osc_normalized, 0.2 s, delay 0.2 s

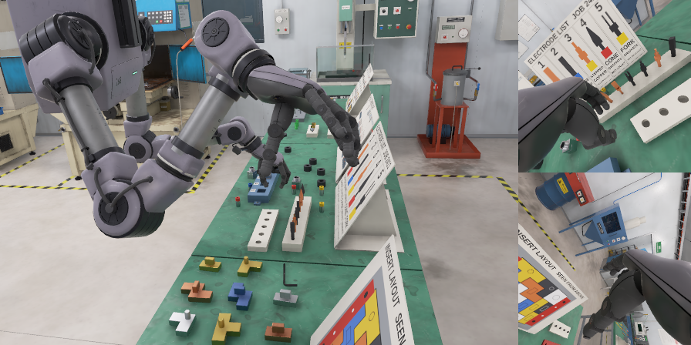R 483 -506 468, 2 -57 -82, 96 -23 19, 96, tips 15 -12 123, 26 105 124, 5 106 125, -16 106 122, -40 102 103. L 426 261 101, 5 1 -100, -98 20 -5, 38, tips 14 -20 124, 23 -73 125, 5 -73 125, -11 -40 66, -27 -38 59. Base. Camera 444 -1021 666, -5 93 -38, 100 3 -6

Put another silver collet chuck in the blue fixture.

[0.000, 0.000, 0.000, 0.000, 0.000, 0.000, -1.00, 0.000, 0.000, 0.000, 0.000, 0.000, 0.000, 0.000, 0.000, 0.000, 0.000, 0.000, 0.000, 0.000, 0.000, 0.000, -0.037, 0.121, 0.034, -0.012, 0.009, 0.194, 0.20, 0.000, 0.000, 0.000, 0.000, 0.000, 0.000, 0.000, 0.000, 0.000, 0.000, 0.000, 0.000, 0.000, 0.000, 0.000, 0.000, -0.002, 0.000]
